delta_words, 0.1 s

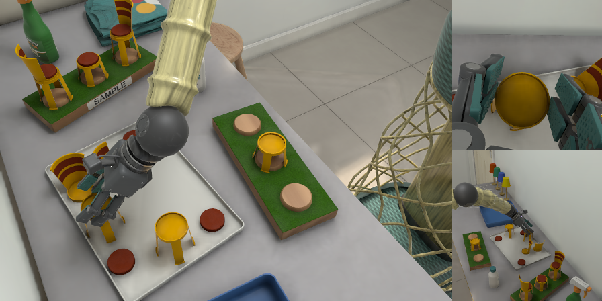R -253 691 449, -65 75 -11, -18 -1 98, 62. Base. Camera 797, 0 77 64, 100 0 0

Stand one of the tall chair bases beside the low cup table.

R up 19 close 4 B500500500
